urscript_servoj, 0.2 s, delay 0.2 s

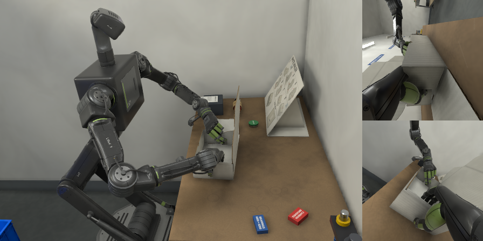R joints 45 48 -60 92 111 -57 -71, 436 -121 46, 3 30 -95, -1 95 30, 55, tips 16 17 125, 21 87 125, 4 87 126, -12 83 122, -28 77 109. L joints 21 51 -50 110 74 -18 -80, 461 111 33, 73 -21 -65, 8 97 -23, 0, tips 14 -42 123, 25 -53 126, 5 -53 125, -10 -43 55, -22 -42 51. Torso joints 388. Base. Camera 627 -1203 884, -23 85 -48, 97 20 -11
servoj([0.7822, 0.8360, -1.0402, 1.6115, 1.9400, -0.9873, -1.2436]) # right
rq_move(109) # right
set_thumb([0.016, 0.017, 0.125]) # right
set_index([0.021, 0.087, 0.125]) # right
set_middle([0.004, 0.087, 0.126]) # right
set_ring([-0.012, 0.083, 0.122]) # right
set_little([-0.028, 0.077, 0.109]) # right
servoj([0.3613, 0.8876, -0.8737, 1.9171, 1.2856, -0.3131, -1.3932]) # left
rq_move(255) # left
set_thumb([0.014, -0.042, 0.123]) # left
set_index([0.025, -0.053, 0.126]) # left
set_middle([0.005, -0.053, 0.125]) # left
set_ring([-0.010, -0.043, 0.055]) # left
set_little([-0.022, -0.042, 0.051]) # left
set_torso([0.388])
set_base([0.000, 0.000, 0.0000])

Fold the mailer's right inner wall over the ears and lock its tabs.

servoj([0.7995, 0.8981, -1.1366, 1.7718, 1.6703, -0.7896, -1.1566]) # right
rq_move(122) # right
set_thumb([0.015, 0.022, 0.125]) # right
set_ring([-0.012, 0.082, 0.122]) # right
set_little([-0.027, 0.070, 0.109]) # right
servoj([0.3595, 0.8876, -0.9057, 1.8997, 1.3423, -0.2619, -1.4907]) # left
set_thumb([0.021, -0.078, 0.101]) # left
set_index([0.018, -0.030, 0.115]) # left
set_middle([0.005, -0.035, 0.113]) # left
set_little([-0.021, -0.041, 0.051]) # left
set_torso([0.386])
set_base([0.000, 0.000, -0.0002])
